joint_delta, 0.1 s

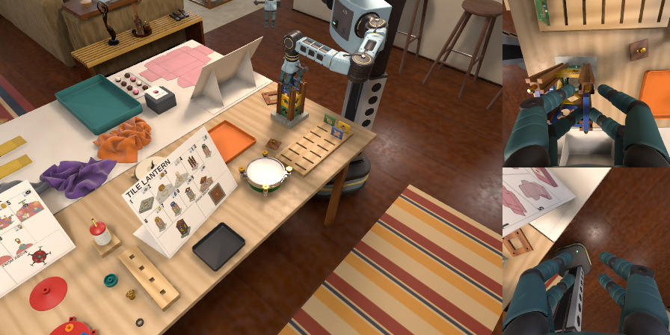R joints 89 82 -76 124 -83 100 -29, 379 -320 275, 1 0 -100, -31 -95 -1, 36, tips 19 -26 131, 19 26 131, -19 26 131, -19 -25 131. L joints 81 55 -79 112 -93 96 85, 443 211 221, -1 0 -100, 87 49 -1, 31, tips 19 24 131, 19 -23 131, -19 -9 127, -19 9 127. Torso joints 746. Base. Camera 979 1539 1157, -17 -67 -72, -97 26 -1

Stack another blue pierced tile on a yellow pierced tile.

R500500500500500500500501t500500500i500500500m500499500r500500500 L481502490502480479499501i500500500m500515492r500485491 B500500500
